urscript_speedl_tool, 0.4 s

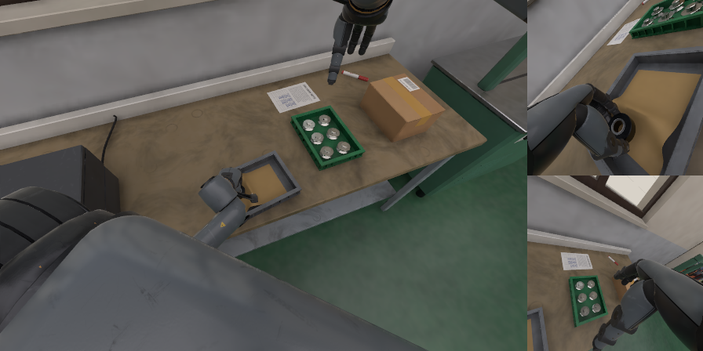R 159 281 445, 0 100 0, 41 0 91, 96, tips 17 -13 122, 29 106 123, 6 107 125, -18 107 121. L -92 683 351, 1 100 1, -2 1 -100, 39, tips 16 -13 123, 26 -71 125, 6 -66 125, -14 -63 121. Camera 1546, 0 86 51, 100 0 0

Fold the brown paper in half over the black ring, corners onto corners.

speedl(in_tool([0.000, 0.000, 0.000, 0.00, 0.00, 0.00]), a=5) # right
rq_move(0) # right
set_thumb([0.000, 0.000, 0.000]) # right
set_index([0.000, 0.000, 0.000]) # right
set_middle([0.000, 0.000, 0.000]) # right
set_ring([0.000, 0.000, 0.000]) # right
speedl(in_tool([0.011, -0.009, 0.043, 0.00, 0.00, 0.00]), a=5) # left
rq_move(193) # left
set_thumb([0.003, -0.012, -0.002]) # left
set_index([0.000, 0.007, -0.003]) # left
set_middle([0.000, 0.003, 0.000]) # left
set_ring([0.000, 0.000, 0.000]) # left
